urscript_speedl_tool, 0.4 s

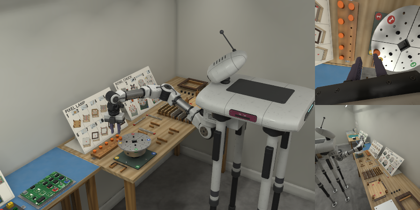R -268 1038 1740, 1 100 0, 98 -1 -22, 30. Base. Camera 2063, -1 45 89, 100 2 0

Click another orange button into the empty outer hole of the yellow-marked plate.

speedl(in_tool([0.030, -0.197, 0.016, 0.01, -0.01, -0.20]), a=5)
rq_move(186)
set_base([0.000, 0.000, 0.000])
